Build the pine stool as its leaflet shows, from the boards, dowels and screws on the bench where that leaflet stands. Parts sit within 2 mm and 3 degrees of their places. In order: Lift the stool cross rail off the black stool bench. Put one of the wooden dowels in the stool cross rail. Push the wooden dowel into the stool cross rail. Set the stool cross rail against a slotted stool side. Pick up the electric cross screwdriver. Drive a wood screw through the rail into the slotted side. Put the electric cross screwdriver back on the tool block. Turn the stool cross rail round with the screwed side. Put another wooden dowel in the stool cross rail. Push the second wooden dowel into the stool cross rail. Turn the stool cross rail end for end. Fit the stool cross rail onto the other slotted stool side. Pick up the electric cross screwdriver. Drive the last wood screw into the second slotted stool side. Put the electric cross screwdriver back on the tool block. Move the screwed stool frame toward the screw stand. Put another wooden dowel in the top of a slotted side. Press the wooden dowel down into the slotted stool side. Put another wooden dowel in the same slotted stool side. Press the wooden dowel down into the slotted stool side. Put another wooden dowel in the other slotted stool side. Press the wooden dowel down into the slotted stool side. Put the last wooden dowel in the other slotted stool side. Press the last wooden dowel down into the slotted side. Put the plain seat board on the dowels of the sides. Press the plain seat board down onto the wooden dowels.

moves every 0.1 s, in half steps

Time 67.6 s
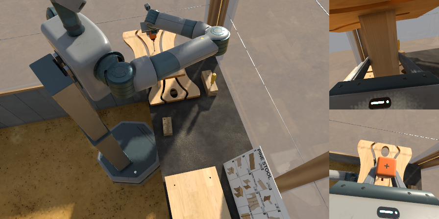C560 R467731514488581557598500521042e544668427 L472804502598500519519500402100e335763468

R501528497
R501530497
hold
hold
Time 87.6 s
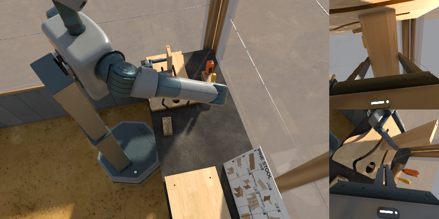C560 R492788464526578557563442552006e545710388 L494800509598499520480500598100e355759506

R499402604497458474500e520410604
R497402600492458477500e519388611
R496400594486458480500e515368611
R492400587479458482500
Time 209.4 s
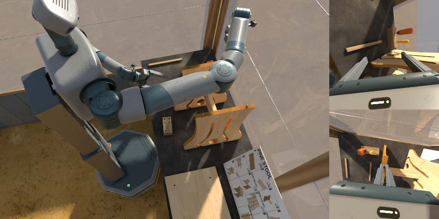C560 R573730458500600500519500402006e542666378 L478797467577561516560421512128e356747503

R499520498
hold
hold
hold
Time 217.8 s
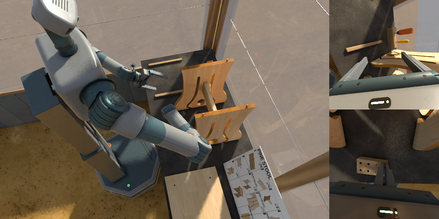C560 R491836398500600500507500400006e522729329 L478797467577562516560421512128e356747503

R493458499
R487438501
R477416504500496500500e522472502
R466398505500494500500e524468510
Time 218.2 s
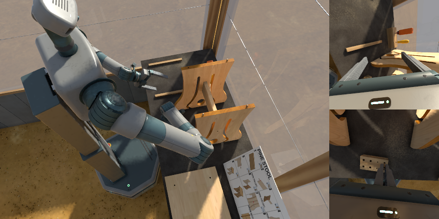C560 R490829398500600501508501400006e524727328 L478797467577561516560421512128e356747503

R457384508498490501500e526468517
R454376512498488501500e526468529
R454370517498486501500e527466540
R463366523500484500500e531460551
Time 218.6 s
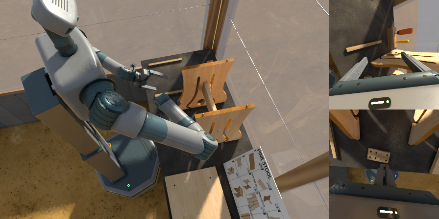C560 R483808401500600501514501401006e528721332 L478797467577561516560421512128e356747503

R473364529498482501500e534454561
R481364536498480501500e537446569
R490362540498478501500e536438576
R497362543499476498500e537428578
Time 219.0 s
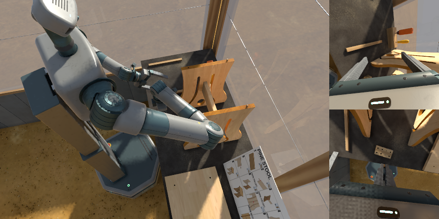C560 R479786406500600501524501403006e534713341 L478797467577562516560421512128e356747503

R504362548499476498500
R511364551499476498500
R514366554498476501500
R517366555498476501500
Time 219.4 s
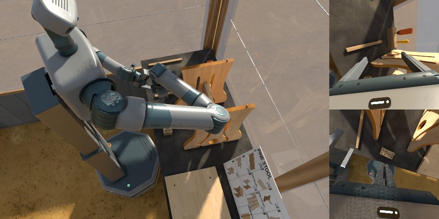C560 R481765414500600501537500407006e540701354 L478797467577561516560421512128e356747503

R520366555498476501500
R524368558500476500500
R526370559500476500500e517396550
R537378557500478500500
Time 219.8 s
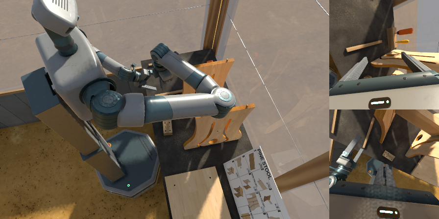C560 R484746423500600500548500412006e543685363 L478797467577561516560421512128e356747503

R550388559500480500500
R568400560500482500500
R586412562500484500500
R597426562502484499500
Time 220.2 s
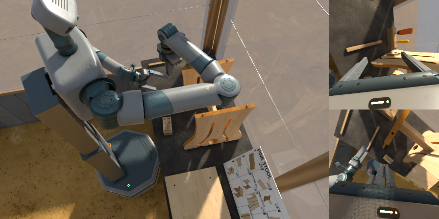C560 R493728433500600499557500418006e545671367 L478797467577561516560421512128e356747503

R603440561502486499500
R601460558502488499500
R597480551502490499500
R583500541
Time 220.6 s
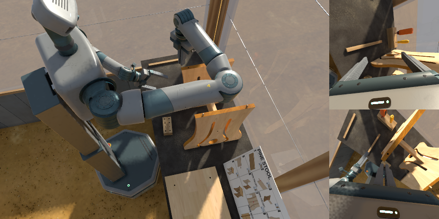C560 R511719444499600500564500423006e545666367 L478797467577561516560421512128e356747503

R565514530
R542520518501498497500
R523518508
R508512502
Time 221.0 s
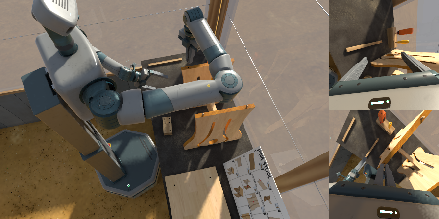C560 R520722448500600500566500424006e545667368 L478797467577562516560421512128e356747503

hold
hold
R499500498
hold
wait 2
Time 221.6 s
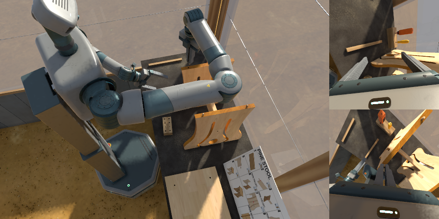C560 R520723448500600500566500425006e545667368 L478797467577561516560421512128e356747503

hold
R498498497
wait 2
R497502495
R497506495
R494514494
R492518493
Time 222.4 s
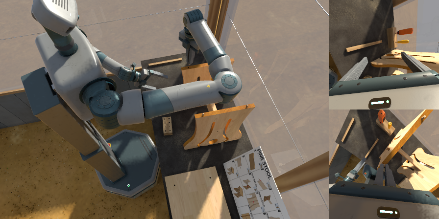C560 R520724448500600500566500425006e545668367 L478797467577561516560421512128e356747503

R492524493
R492524493
R494524494
R495524496
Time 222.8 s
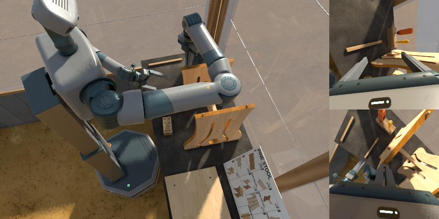C560 R519727447500600500566500425006e545671367 L478797467577562516560421512128e356747503

R498524497
R498522497
R498518497
R498516497
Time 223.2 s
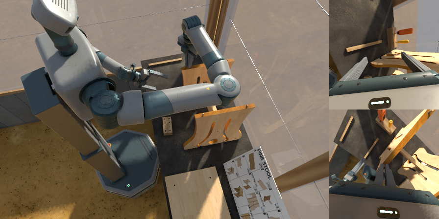C560 R519730447500600500566500425006e544673367 L478797467577561516560421512128e356747503

hold
hold
R498506497
R498500497500500500513
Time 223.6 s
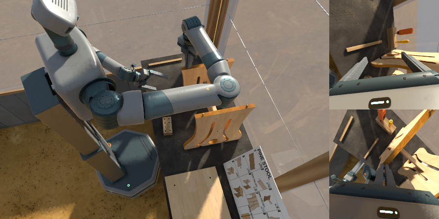C560 R519731447500600500566500425006e544673367 L478797467577561516560421512128e356747503

R498496497
hold
hold
R498494497
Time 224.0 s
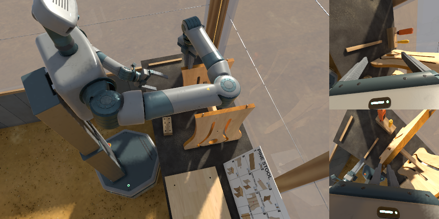C560 R519731447500600500566500425019e544673366 L478797467577562516560421512128e356747503

R498488497
R499482498
R495474503
R489474509
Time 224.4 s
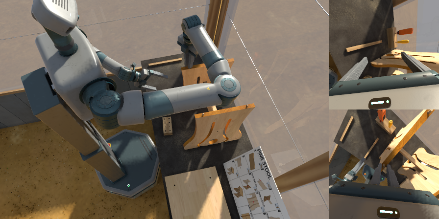C560 R519729447500600500566500425019e544672367 L478797467577562516560421512128e356747503

R485484513
R486500515
R488516511
R493526504e497512506
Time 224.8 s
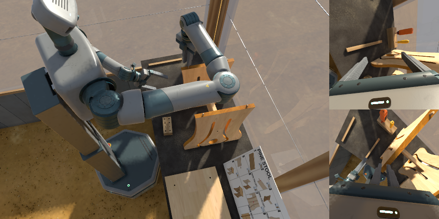C560 R517728449500600500566500425019e544671370 L478797467577561516560421512128e356747503

R497532499e498514501
R496536498
R496542498
R496540498
